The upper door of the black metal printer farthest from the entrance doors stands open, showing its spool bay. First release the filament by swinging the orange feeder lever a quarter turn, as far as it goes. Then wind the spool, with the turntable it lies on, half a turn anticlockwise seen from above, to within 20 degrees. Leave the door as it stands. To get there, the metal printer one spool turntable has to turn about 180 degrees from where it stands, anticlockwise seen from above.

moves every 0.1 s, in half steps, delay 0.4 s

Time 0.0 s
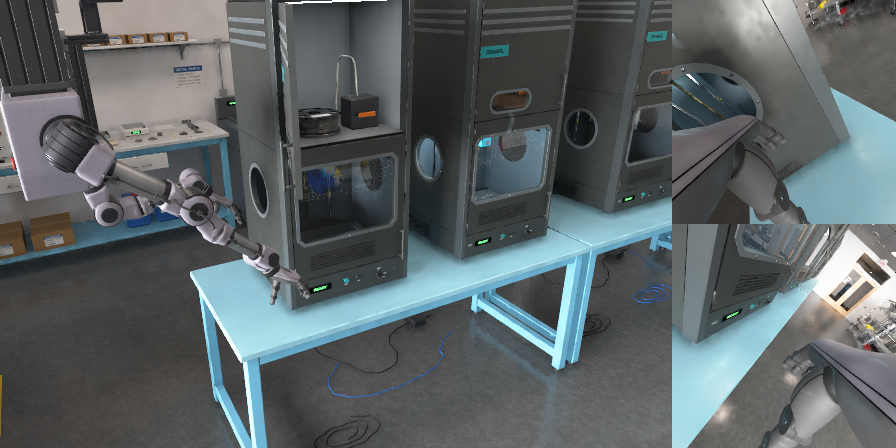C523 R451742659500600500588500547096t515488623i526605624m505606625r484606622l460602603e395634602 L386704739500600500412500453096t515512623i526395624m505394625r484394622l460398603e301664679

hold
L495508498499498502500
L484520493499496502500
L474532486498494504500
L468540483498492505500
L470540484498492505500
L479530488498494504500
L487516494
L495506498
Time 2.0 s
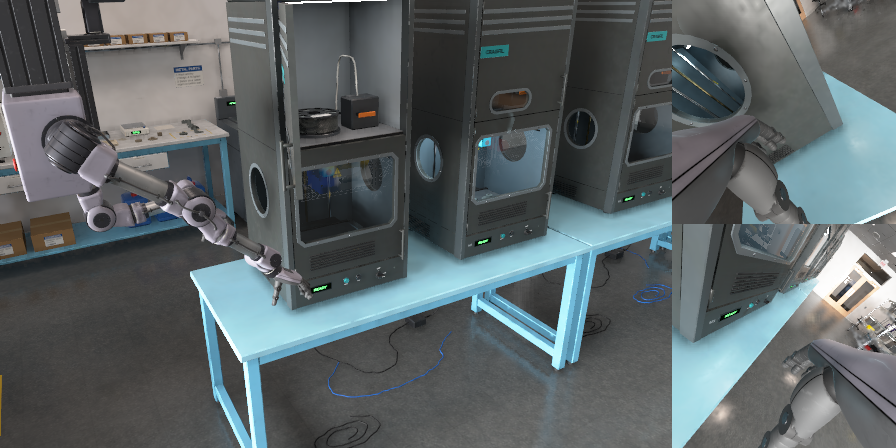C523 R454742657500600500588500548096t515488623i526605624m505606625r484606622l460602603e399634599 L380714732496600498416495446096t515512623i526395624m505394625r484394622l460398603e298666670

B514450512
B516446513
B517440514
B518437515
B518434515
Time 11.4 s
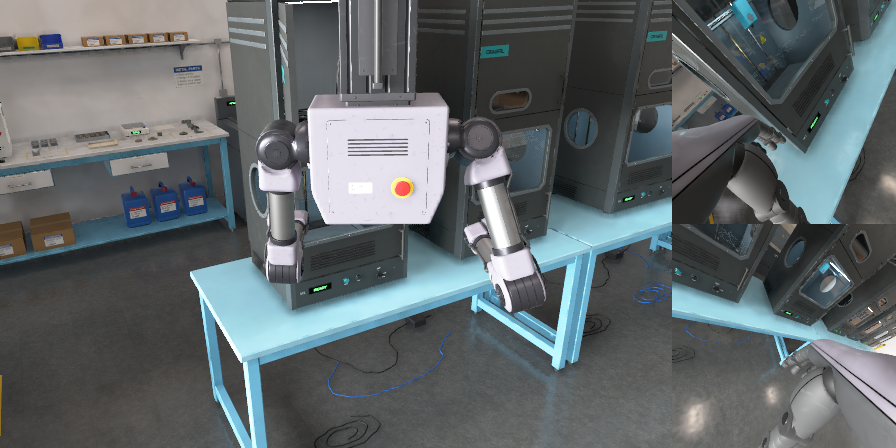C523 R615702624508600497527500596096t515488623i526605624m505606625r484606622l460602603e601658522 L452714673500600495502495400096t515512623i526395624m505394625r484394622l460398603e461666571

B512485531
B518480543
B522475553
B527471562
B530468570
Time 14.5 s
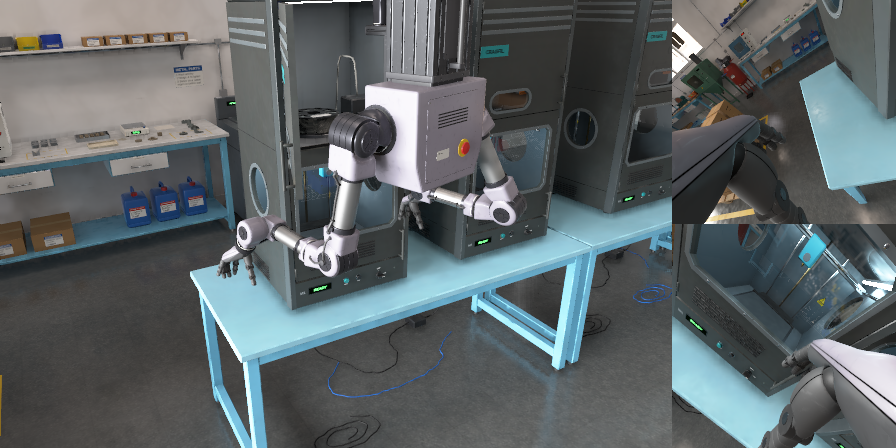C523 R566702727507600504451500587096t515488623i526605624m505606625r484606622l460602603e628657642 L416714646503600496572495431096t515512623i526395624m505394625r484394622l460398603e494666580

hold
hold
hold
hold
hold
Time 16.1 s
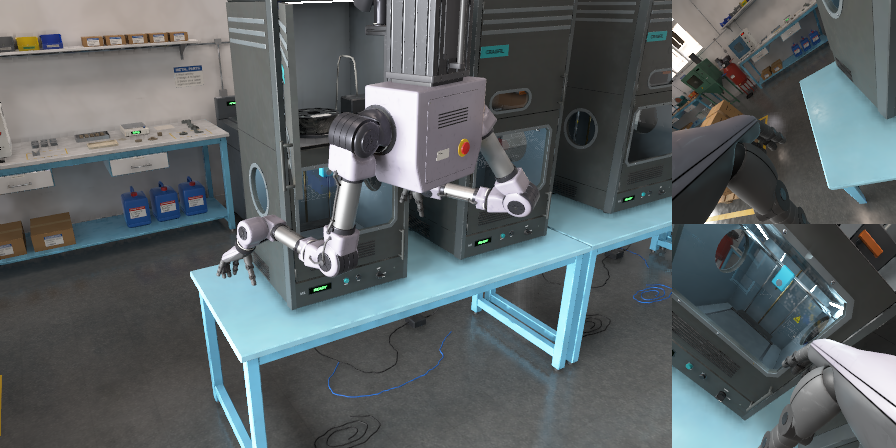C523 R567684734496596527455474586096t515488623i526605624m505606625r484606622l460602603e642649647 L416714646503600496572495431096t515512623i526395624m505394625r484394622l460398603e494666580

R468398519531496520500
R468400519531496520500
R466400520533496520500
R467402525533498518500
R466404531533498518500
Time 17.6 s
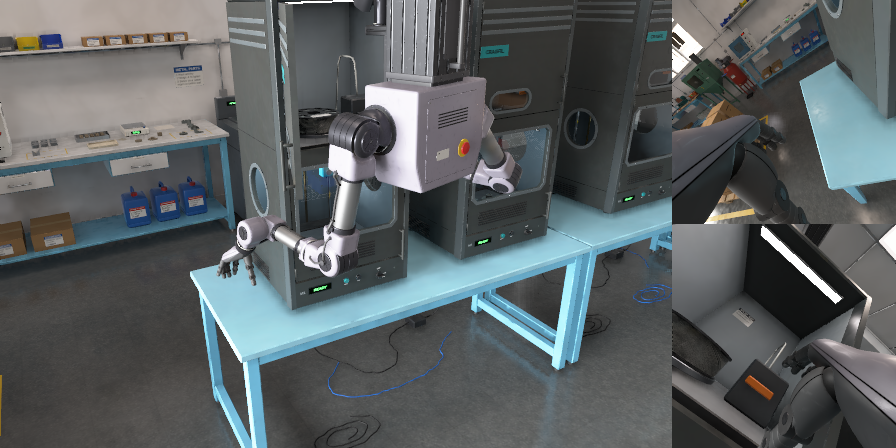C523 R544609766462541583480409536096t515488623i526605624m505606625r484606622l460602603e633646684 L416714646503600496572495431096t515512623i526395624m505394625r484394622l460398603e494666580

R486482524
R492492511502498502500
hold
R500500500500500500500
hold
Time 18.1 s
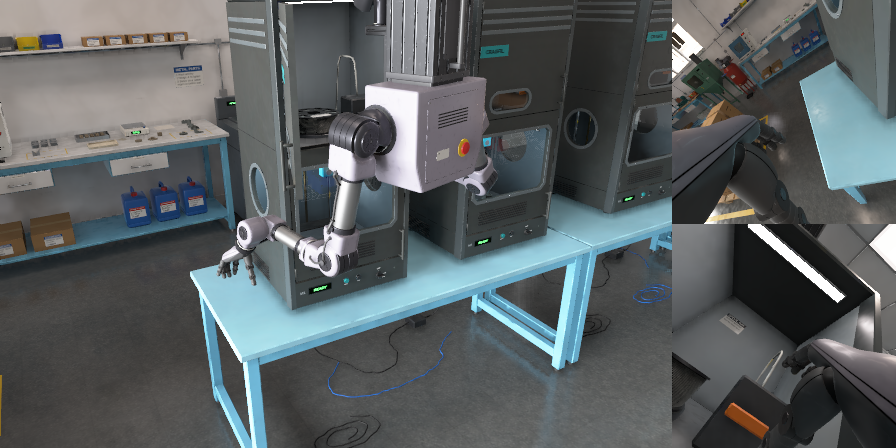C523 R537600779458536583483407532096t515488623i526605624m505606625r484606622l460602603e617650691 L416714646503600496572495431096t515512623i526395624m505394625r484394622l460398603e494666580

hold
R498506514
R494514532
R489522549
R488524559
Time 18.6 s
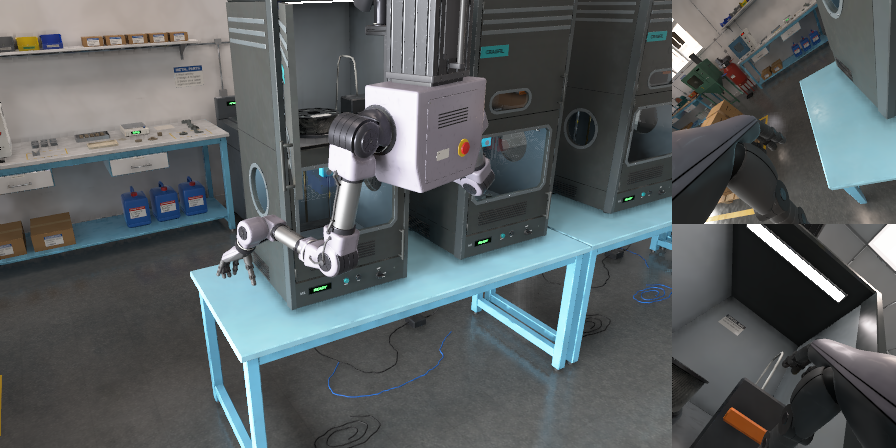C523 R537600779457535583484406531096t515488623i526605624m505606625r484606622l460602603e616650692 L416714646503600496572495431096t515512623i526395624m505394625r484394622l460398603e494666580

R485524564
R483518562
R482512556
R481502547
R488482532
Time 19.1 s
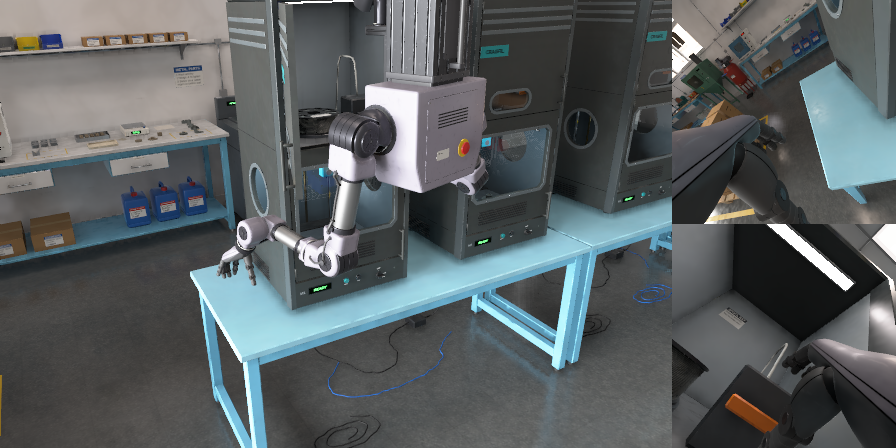C523 R534605792457535583484406531096t515488623i526605624m505606625r484606622l460602603e610650695 L416714646503600496572495431096t515512623i526395624m505394625r484394622l460398603e494666580

R497464518
R499452506
R496448501t500504501
R491448496t500506502
R485452493
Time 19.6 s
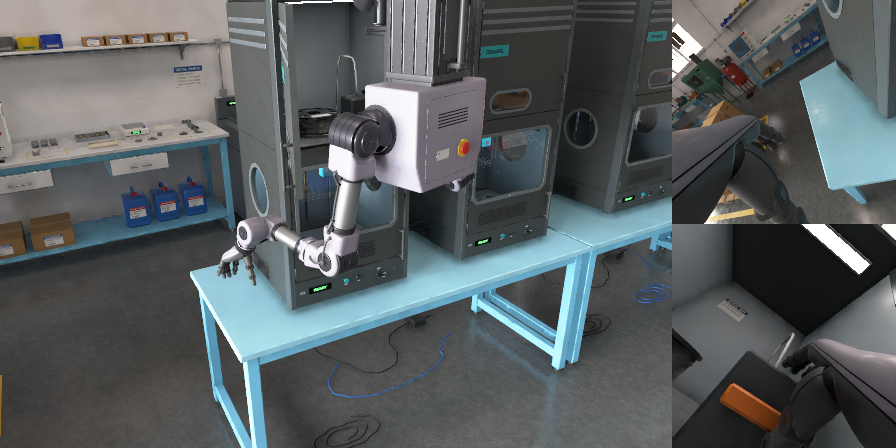C523 R531603802457535583484406532096t515484622i526605624m505606625r484606622l460602603e600648701 L416714646503600496572495431096t515512623i526395624m505394625r484394622l460398603e494666580

R478456488t500506502
R474462487
R474470487t501505502
R474478487t502504501
R478490488
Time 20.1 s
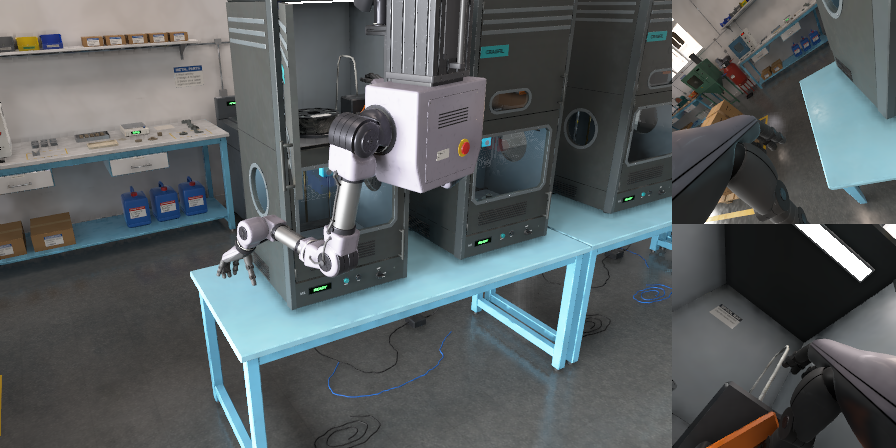C523 R528591801457535583484406531096t514487622i526605624m505606625r484606622l460602603e592646704 L416714646503600496572495431096t515512623i526395624m505394625r484394622l460398603e494666580

R483496491t503502501
Rt503501501
R494500497t506500501
Rt507498500
Rt507497500
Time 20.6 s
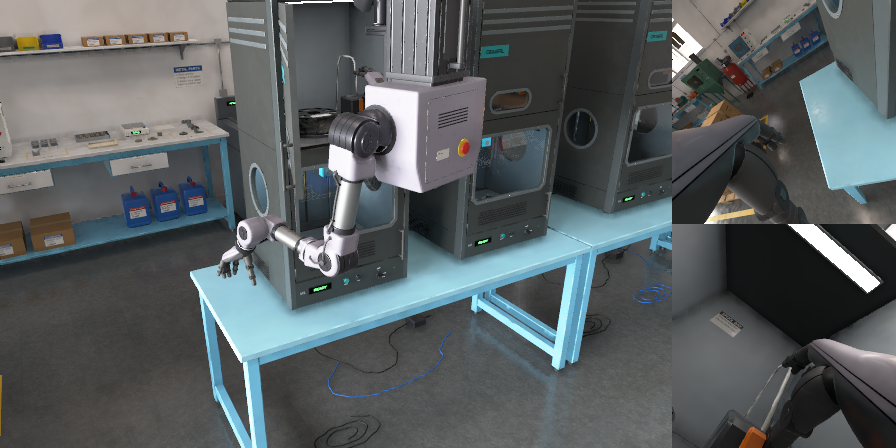C523 R522586798457535583483406531096t512490623i526605624m505606625r484606622l460602603e583647703 L416714646503600496572495431096t515512623i526395624m505394625r484394622l460398603e494666580

R498502498t508497500
R511498494t509496499
R523492486t509496499
R527478464t508496499
R515470448
R479474449496498497500t501499500
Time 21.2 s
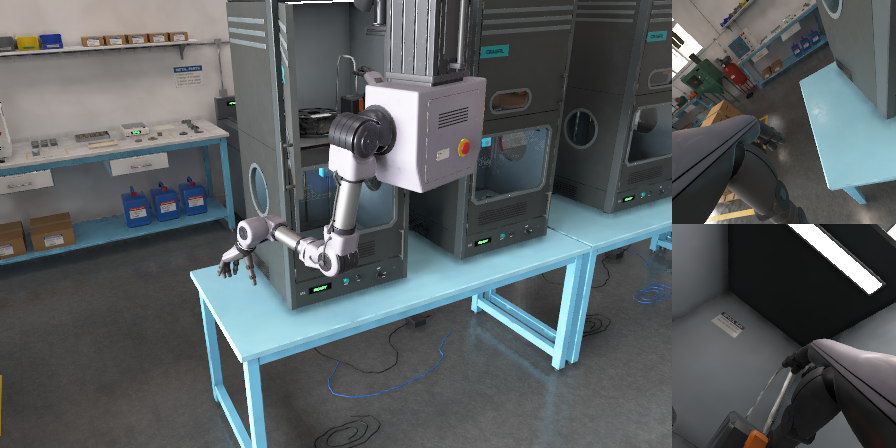C523 R522586798457535583483406531096t512491624i526605624m505606625r484606622l460602603e584647703 L416714646503600496572495431096t515512623i526395624m505394625r484394622l460398603e494666580

R438484461493492495500t496501500
R409492474491488494500t495501500
R401502484491488494500t495501500
R398506490493488495500
R396506492493486495500
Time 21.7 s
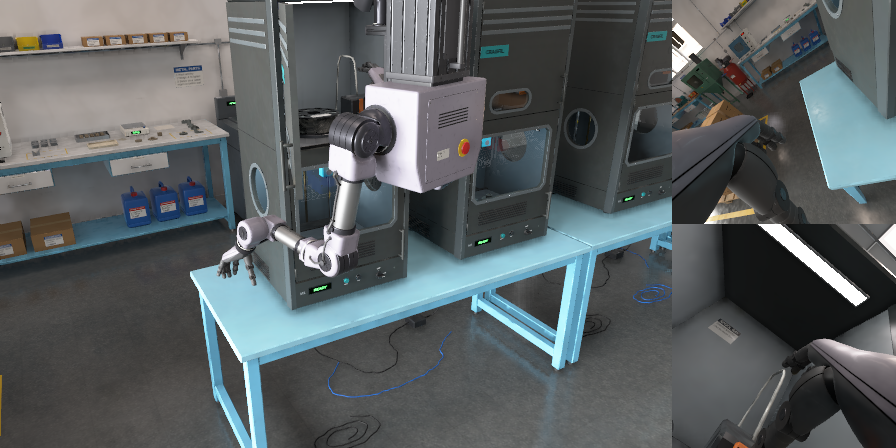C523 R523580788456537582482407532096t521486623i526605624m505606625r484606622l460602603e578648701 L416714646503600496572495431096t515512623i526395624m505394625r484394622l460398603e494666580

R394506491491486494500
R394506491491486494500
R398506492491488494500
R398506492493488495500
R398506492493486495500
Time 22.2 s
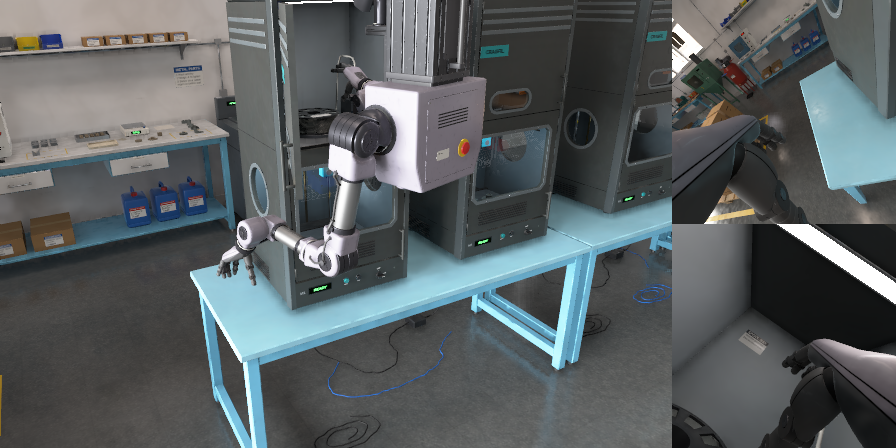C523 R496581784450545573473411537096t515488623i526605624m505606625r484606622l460602603e550642694 L416714646503600496572495431096t515512623i526395624m505394625r484394622l460398603e494666580

R402508493493486495500
R418516494493490495500
R440526495494494497500
R462534497
R480536500500498500500
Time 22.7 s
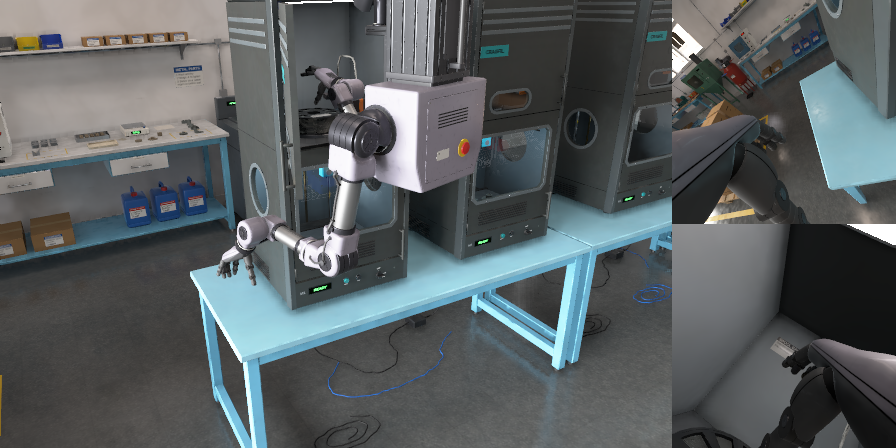C523 R468583781444554563464416540096t515488623i526605624m505606625r484606622l460602603e534631690 L416714646503600496572495431096t515512623i526395624m505394625r484394622l460398603e494666580

R490534500
R496526501
R498514500
R500508500
hold
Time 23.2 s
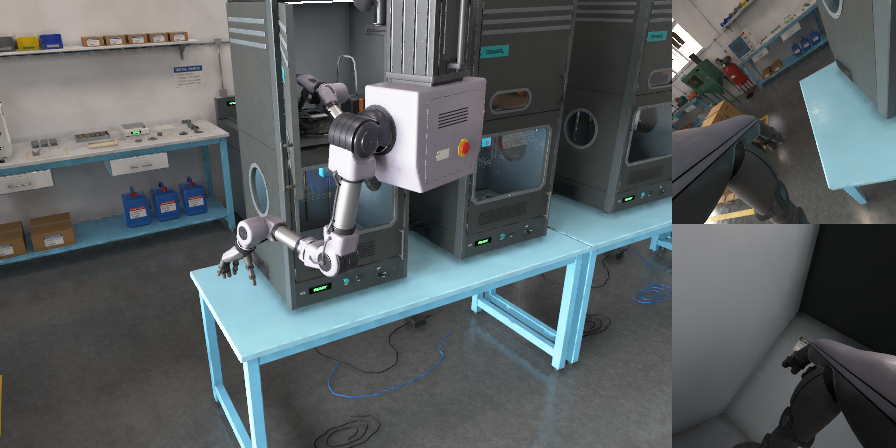C523 R456590780443557559460418541096t515488623i526605624m505606625r484606622l460602603e531629688 L416714646503600496572495431096t515512623i526395624m505394625r484394622l460398603e494666580

Rt501497499
Rt501496499
R505506495t501495499
R512508488t501494498
R520508481
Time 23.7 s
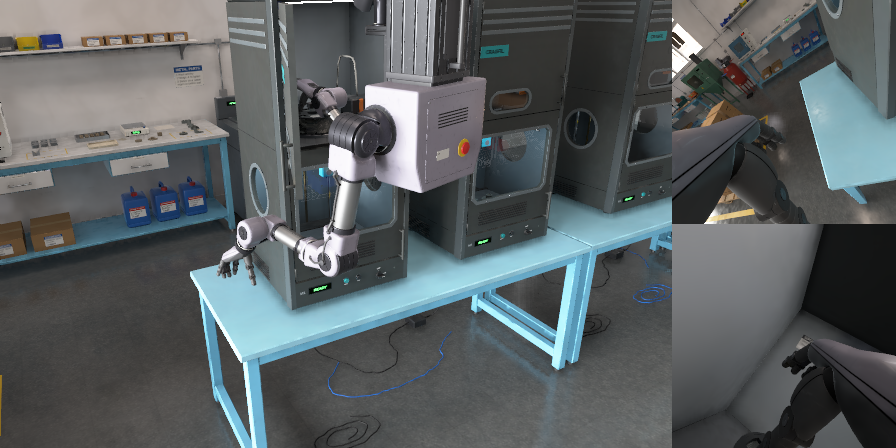C523 R455593780443556559460417540096t515491624i526605624m505606625r484606622l460602603e531630687 L416714646503600496572495431096t515512623i526395624m505394625r484394622l460398603e494666580

R526508478t500492497
R532510479t500491497
R540510481t499491497
R548510484t499490496
R554508491t498488496
R559510500t497488495
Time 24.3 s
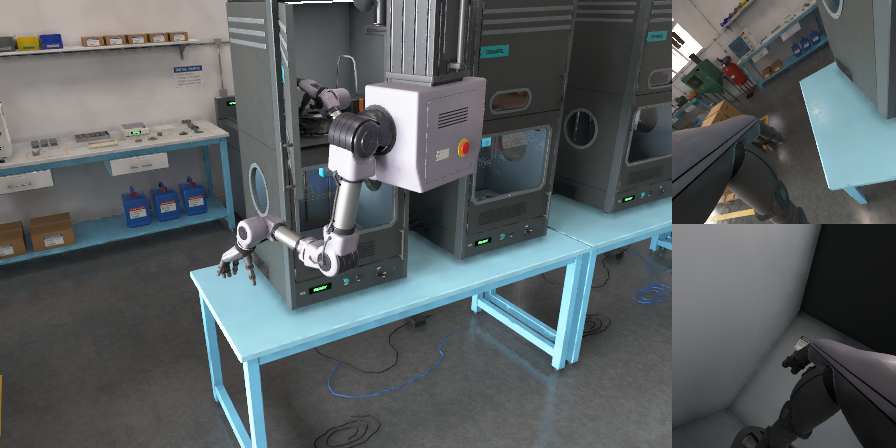C523 R459593777442556560461417540096t516492624i526605624m505606625r484606622l460602603e532634685 L415714646503600496572495431096t515512623i526395624m505394625r484394622l460398603e494666580

R561512509t496488495
R559512521t495489495
R559512533
R551512544t495490496
R542512550
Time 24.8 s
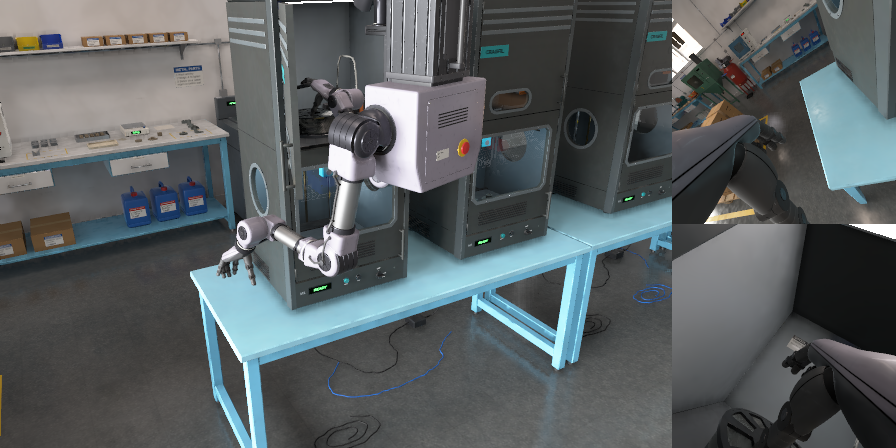C523 R473593774442556559461417541096t518489624i526605624m505606625r484606622l460602603e540641685 L415714646503600496572495431096t515512623i526395624m505394625r484394622l460398603e494666580

R531510554
R522510559t500492497
R512510559t502492497
R504510558t502493498
R495510552t503493498
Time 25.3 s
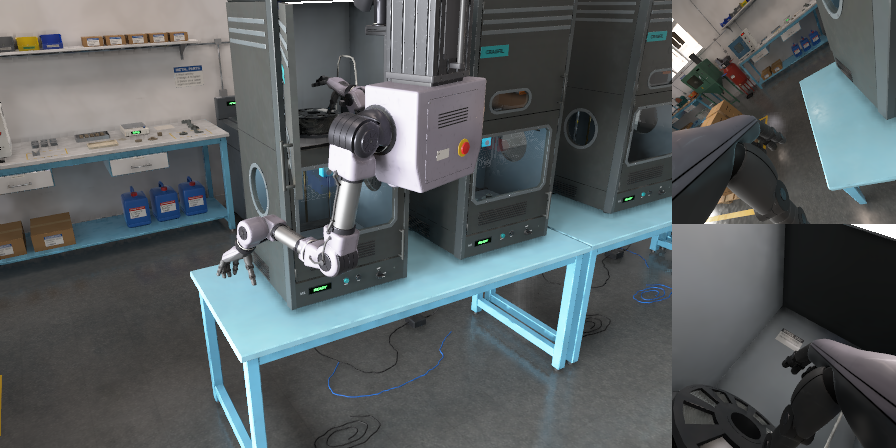C523 R486592783443557559460418541096t512487622i526605624m505606625r484606622l460602603e553642697 L416714646503600496572495431096t515512623i526395624m505394625r484394622l460398603e494666580

R490510545
R485510538
R484510532t503493498
R483510525
R487510518t503494498
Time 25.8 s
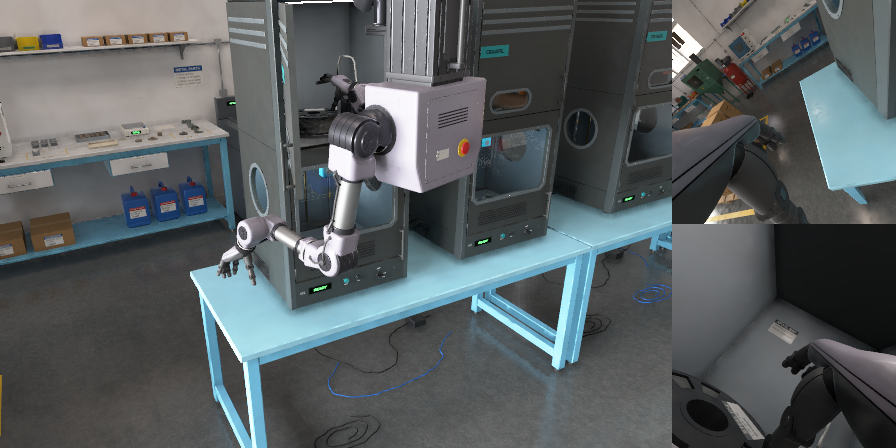C523 R488592798443557559460418540096t513486622i526605624m505606625r484606622l460602603e556635706 L416714646503600496572495431096t515512623i526395624m505394625r484394622l460398603e494666580

R492510509
R495510503
hold
Rt503494498
R498508500
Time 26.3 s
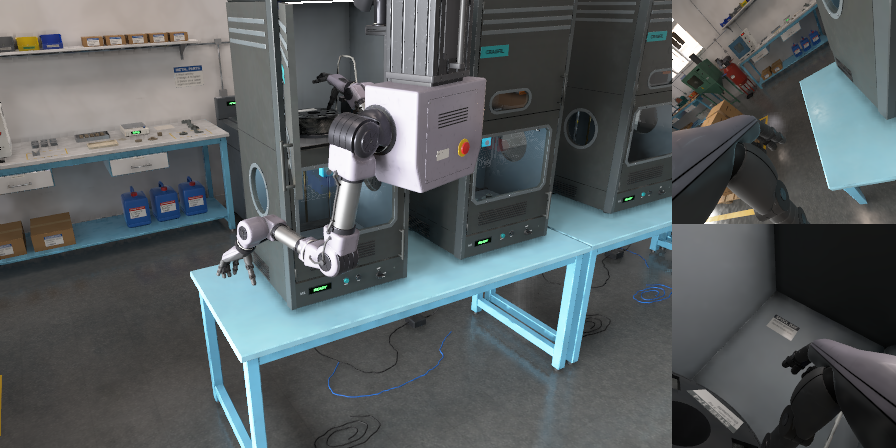C523 R484592805443557559460418540096t515487623i526605624m505606625r484606622l460602603e554631708 L416714646503600496572495431096t515512623i526395624m505394625r484394622l460398603e494666580

R500494500
R502476498498500502500
R513454486
R526444470500500502500t499503501
R546462445t498505502
R562482424t498505502
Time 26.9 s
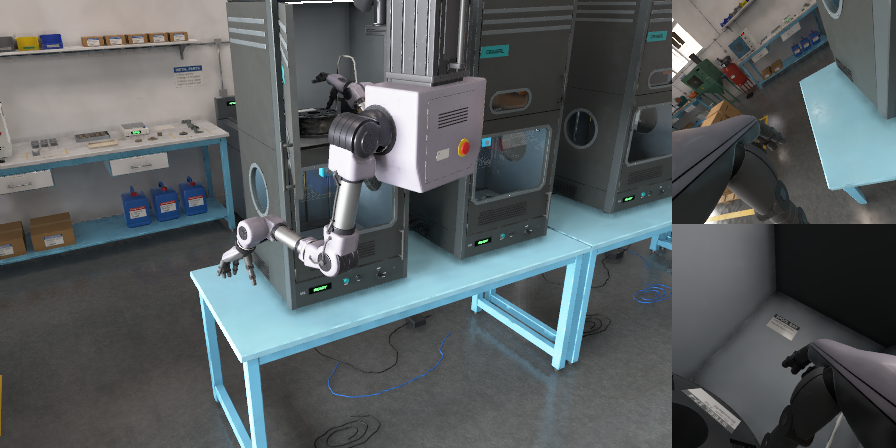C523 R484592805443557559460418541096t517484622i526605624m505606625r484606622l460602603e553630709 L416714646503600496572495431096t515512623i526395624m505394625r484394622l460398603e494666580

R572496415
R574498416500502500500
R579498421502504502500
R582500425502508502500
R583502433502510502500
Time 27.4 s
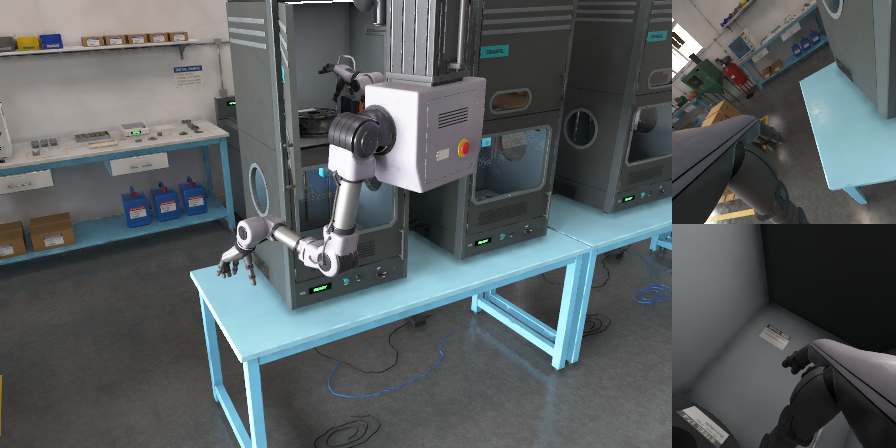C523 R495582792442556559461417541096t516487623i526605624m505606625r484606622l460602603e561637707 L416714646503600496572495431096t515512623i526395624m505394625r484394622l460398603e494666580

R582502439502512502500
R572502452502512500500
R556502461502510500500
R542502471502508500500
R527502483
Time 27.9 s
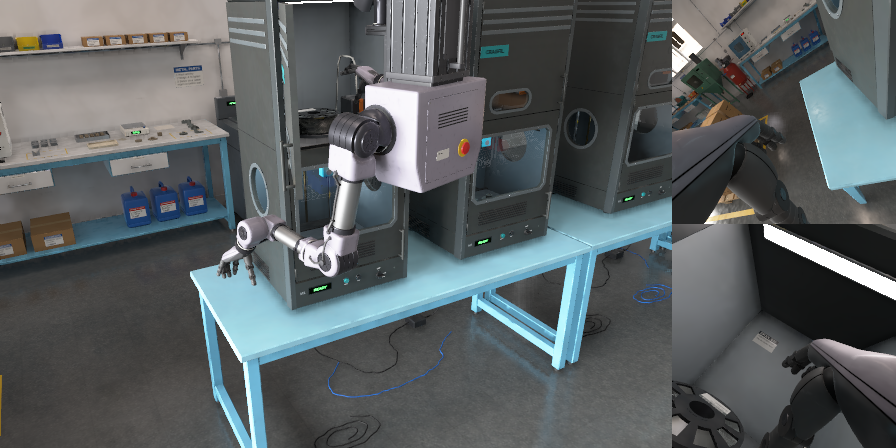C523 R516582772445554564466416542096t515487623i526605624m505606625r484606622l460602603e581647702 L415714646503600496572495431096t515512623i526395624m505394625r484394622l460398603e494666580

R516502493500502500500
hold
hold
hold
hold
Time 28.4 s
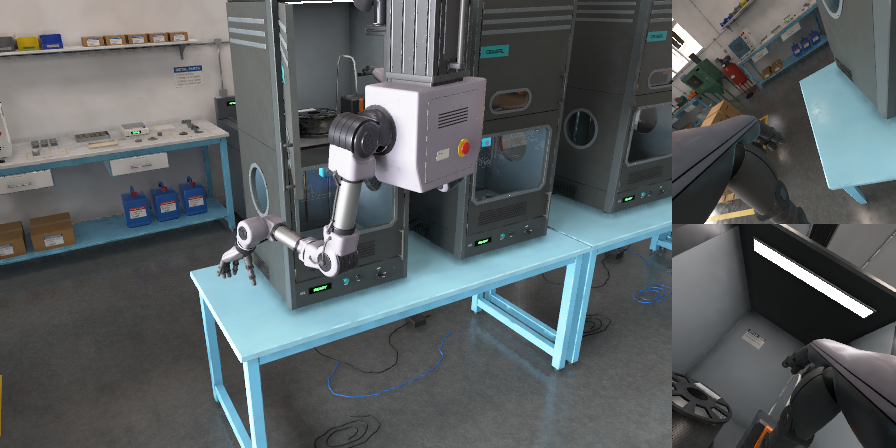C523 R528582765450553569469415543096t515487623i526605624m505606625r484606622l460602603e595649701 L416714646503600496572495431096t515512623i526395624m505394625r484394622l460398603e494666580

hold
hold
hold
hold
hold
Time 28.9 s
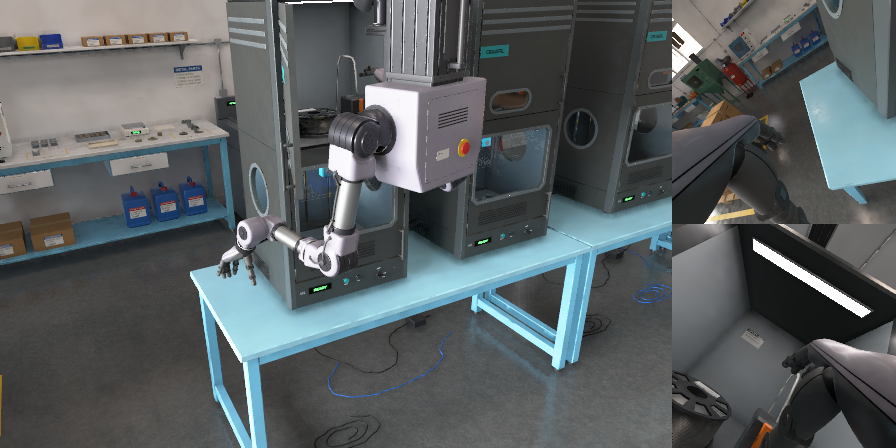C523 R528582765450553569470415543096t515487623i526605624m505606625r484606622l460602603e595649701 L416714646503600496572495431096t515512623i526395624m505394625r484394622l460398603e494666580

hold
hold
hold
hold
hold
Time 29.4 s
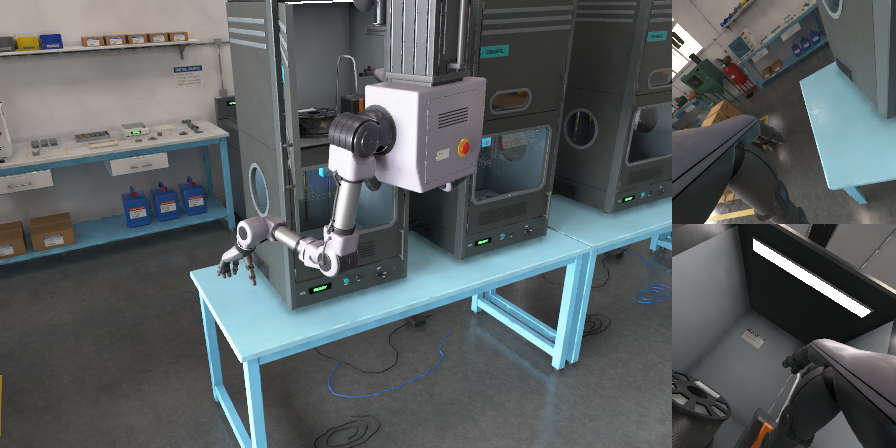C523 R528582765450553569470415543096t515487623i526605624m505606625r484606622l460602603e595649701 L416714646503600496572495431096t515512623i526395624m505394625r484394622l460398603e494666580

done
